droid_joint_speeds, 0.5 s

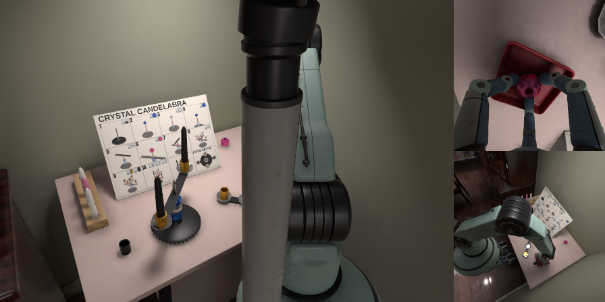R joints 46 44 106 11 25 -113, 302 -360 27, -2 -1 -100, 55 84 -2, 39, tips 0 -28 146, 24 13 146, -23 13 146. Torso joints 273. Base. Camera -165 403 769, 54 -59 -59, -70 -71 7

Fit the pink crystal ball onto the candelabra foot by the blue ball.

[0.00, 0.00, 0.00, 0.00, 0.00, 0.00, 0.65, 0.000, -0.010, 0.002, 0.008, 0.004, 0.002, -0.010, 0.005, 0.003, 0.000, 0.000, 0.000, 0.000]
